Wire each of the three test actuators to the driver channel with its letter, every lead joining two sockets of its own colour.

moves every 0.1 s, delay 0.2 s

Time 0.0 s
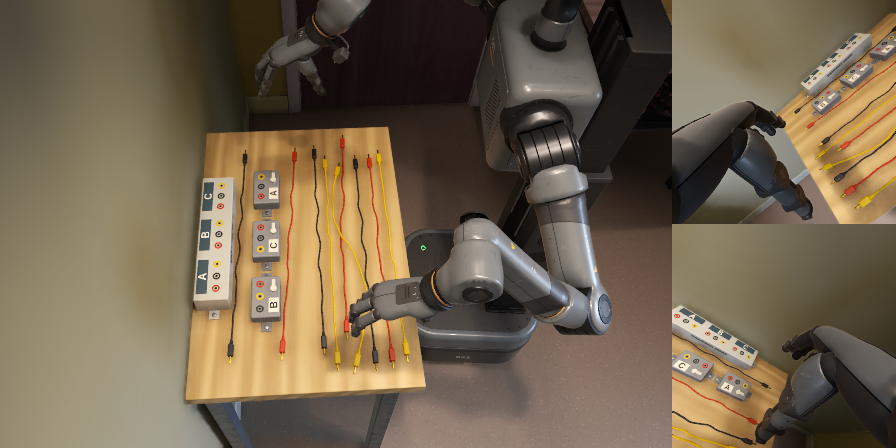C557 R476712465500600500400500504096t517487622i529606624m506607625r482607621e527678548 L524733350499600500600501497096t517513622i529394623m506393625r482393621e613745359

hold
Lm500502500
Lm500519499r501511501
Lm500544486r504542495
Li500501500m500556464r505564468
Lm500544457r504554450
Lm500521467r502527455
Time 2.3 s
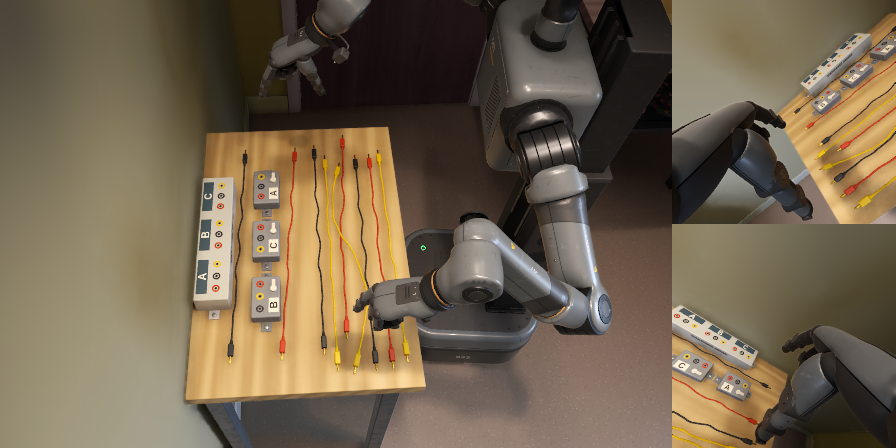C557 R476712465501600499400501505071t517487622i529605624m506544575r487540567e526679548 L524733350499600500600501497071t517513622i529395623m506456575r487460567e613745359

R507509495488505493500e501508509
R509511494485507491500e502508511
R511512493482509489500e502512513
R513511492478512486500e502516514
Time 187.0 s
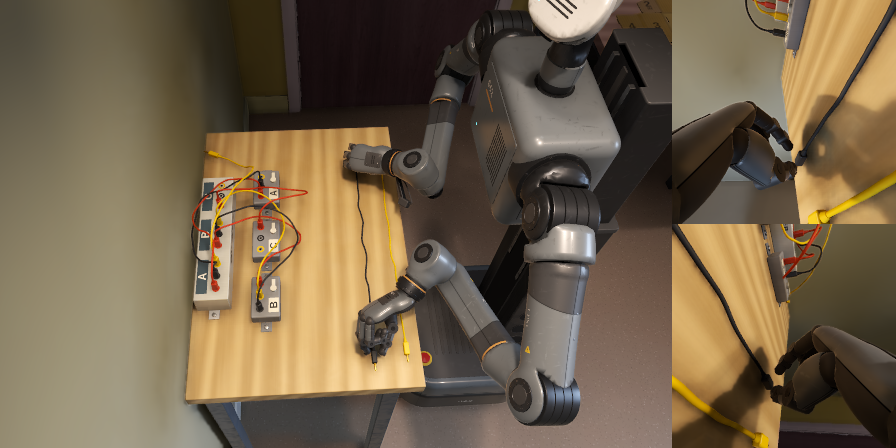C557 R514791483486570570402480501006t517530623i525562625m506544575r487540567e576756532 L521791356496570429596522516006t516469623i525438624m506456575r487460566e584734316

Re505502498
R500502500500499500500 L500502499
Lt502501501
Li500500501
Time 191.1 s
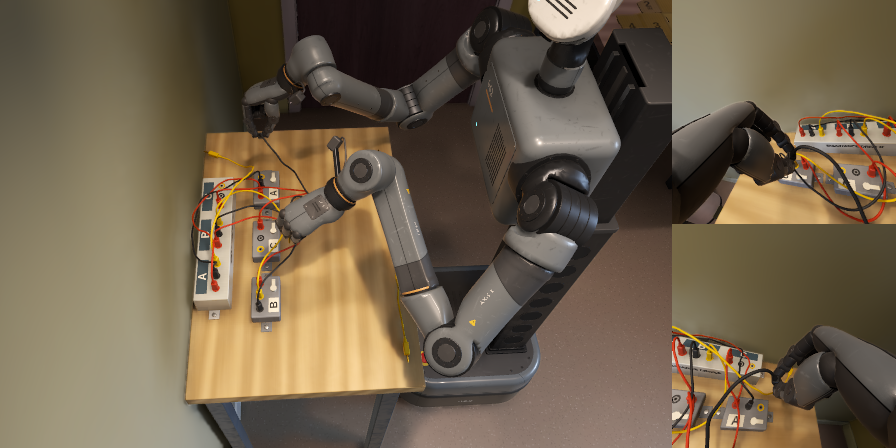C557 R452744464493596473404500527000t515535623i524557625m506545564r486543557e542757498 L474744404470593522578511562000t515464623i524443625m506455564r487458557e552749345

R464510493484504500500m500500499e489492502 L474512524516493502500t505485495i499515494
R472514494484504499500e494495506 L479518522516493502500t505484494i499517493
R478518496484504499500e499499501 L485524519516493502500
R485523498485504499500e505504497 L491529514515494501500t505484495
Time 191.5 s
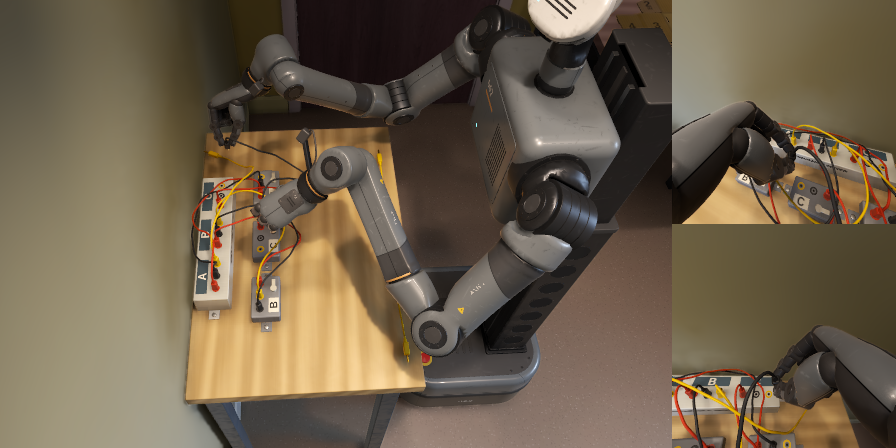C557 R436748460493587451405510531000t515536624i524556625m506545563r486543557e537753497 L461748415464584540571497570000t515464623i524443625m506455564r486457557e550752354

R491526498487503499500e509506503 L494531508514494500500
R495531499490502499500e511507509 L497535503511495500500
R498535500493502499500t506515495i499485494e512508506 L499538501508496501500t504489497i499512496
R500535498496502500500t506517494i499483493 L500536501t504493498i499508497
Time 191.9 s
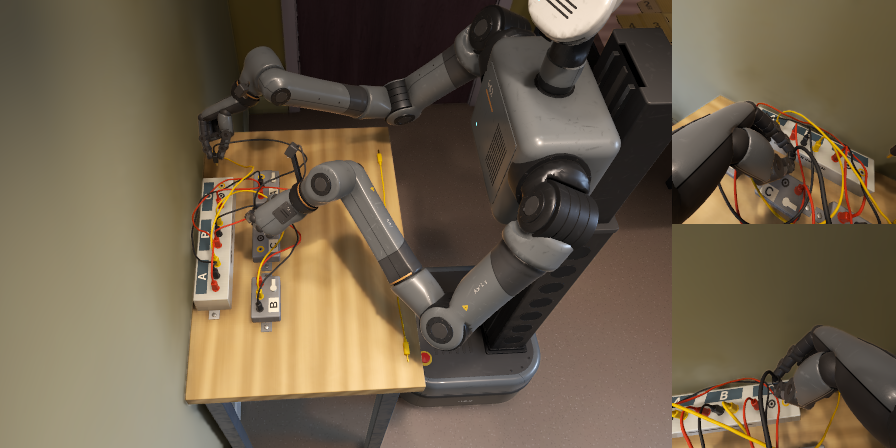C557 R432757458493577436407518532000t515536624i524556625m506545563r486543557e538754497 L458760420460575552565483574000t515464623i524443625m506455564r486457557e554757358

R501530493498501500500t505512496i499488495 L500532501502499500500t504492498
R501521489t504507498i499492497e505503501 L500524501
R501514488m500500501e501500506 L501516501
R501508490t504508498e500499504 L501508501t501492498i499509497
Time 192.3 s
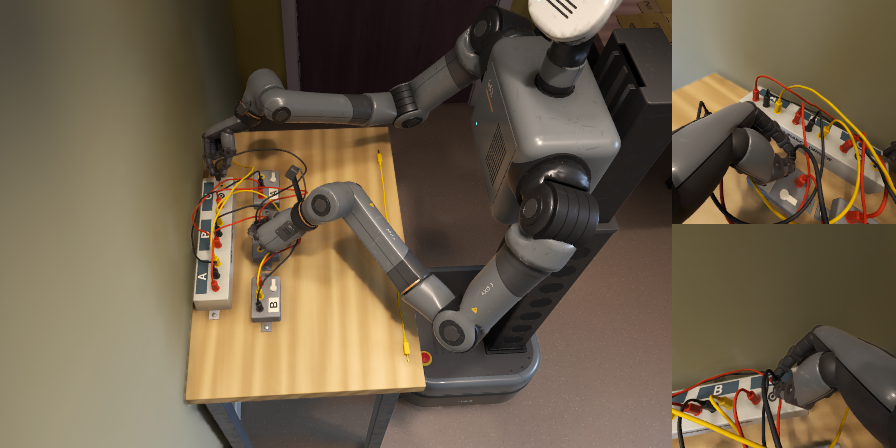C557 R432771455493573432407521532000t515535623i524557625m506545563r486543557e543757498 L457776420458572556563479575000t516464624i524442625m506455564r486457557e562761358

R501504493 L500504502
R500501496
hold
hold
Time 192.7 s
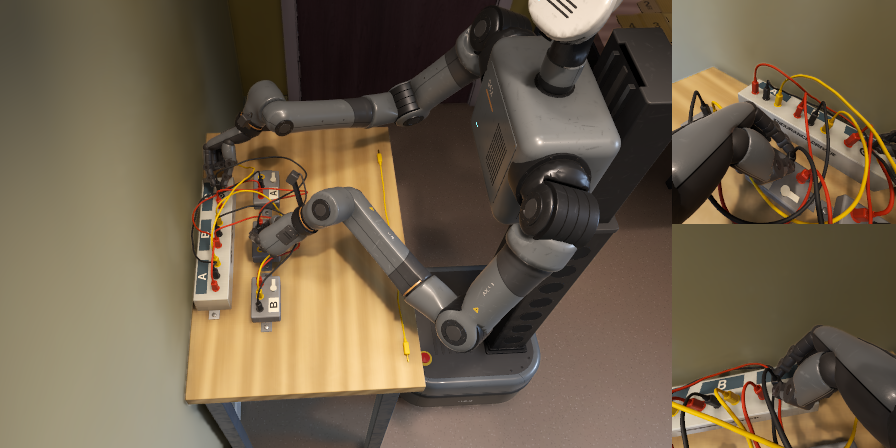C557 R432774452493573432408521532000t516535624i524557625m506545564r486543557e543757499 L458778421458572556563479575000t514465624i524443625m506455564r486457557e563761359

R500499500
hold
hold
hold
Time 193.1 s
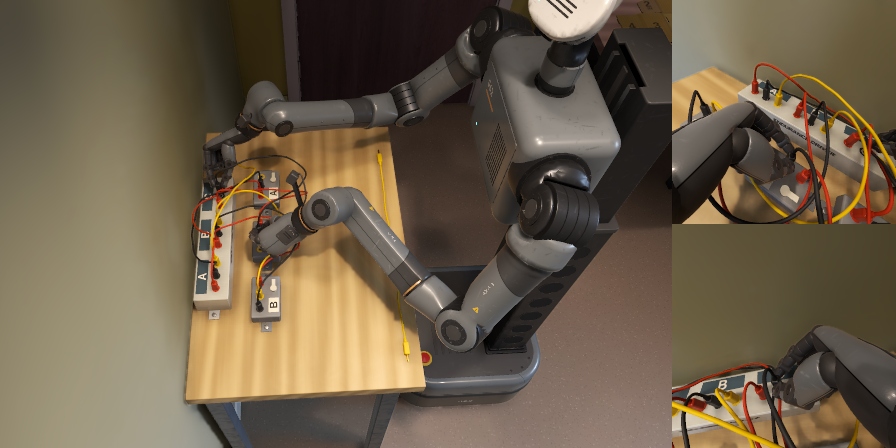C557 R432774452493573432408520532000t516535624i524557625m506545564r486543557e543757499 L458778421458572556563479575000t514465624i524443625m506455564r486457557e563761359

hold
R500500504
R500500508
R500501512
R500502514
R500502513
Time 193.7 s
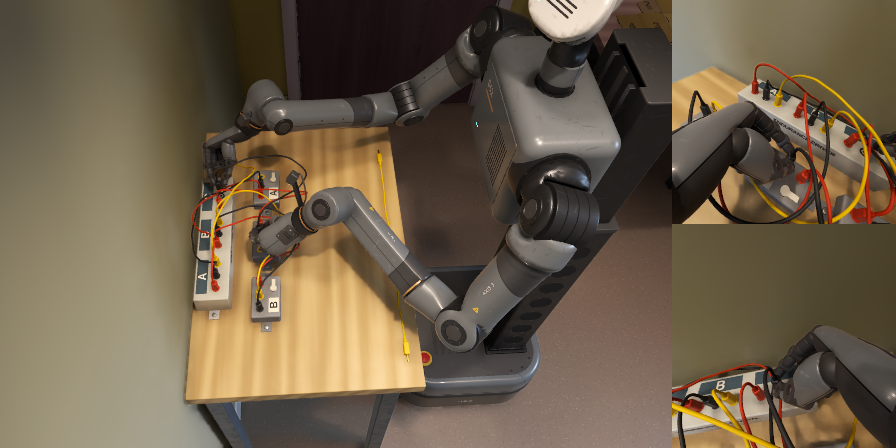C557 R432774454493573432408520532000t516535624i524557625m506545564r486543557e543757501 L458778421458572556563479575000t514465624i524443625m506455564r486457557e563761359

R500502509
R500502505
hold
R500500500
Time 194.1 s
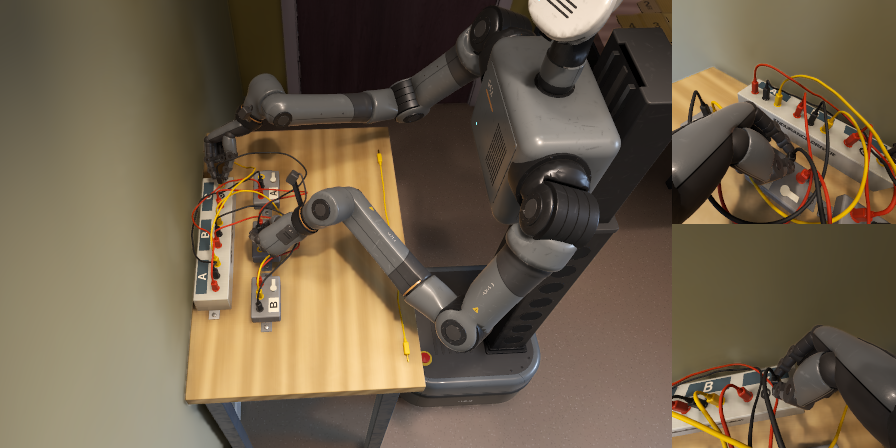C557 R431775459493573432407520532000t516535624i524557625m506545564r486543557e544757502 L458778421458572556563479575000t514465624i524443625m506455564r486457557e563761359

hold
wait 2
R500500497
R501500495
R502500492
